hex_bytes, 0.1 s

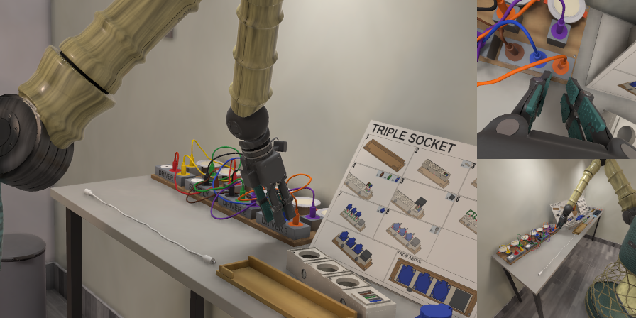R 107 509 1619, 33 92 23, 57 0 -82, 28. Camera 1422, 1 24 97, 100 -4 0

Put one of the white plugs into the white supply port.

7A58077767B47C77C0C04
